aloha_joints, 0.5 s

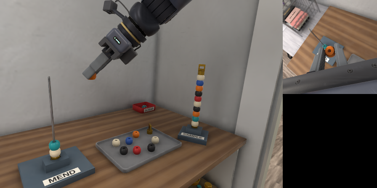R joints 0 17 97 50 46 99, 534 123 254, 45 55 -70, 78 -63 1, 24. Torso joints 441. Base. Camera 104 268 314, 80 -55 -24, -56 -83 4
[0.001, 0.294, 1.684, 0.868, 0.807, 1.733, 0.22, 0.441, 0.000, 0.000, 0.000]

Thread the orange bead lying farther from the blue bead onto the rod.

[-0.205, 0.343, 1.560, 0.771, 0.756, 1.958, 0.15, 0.441, 0.000, 0.000, 0.000]
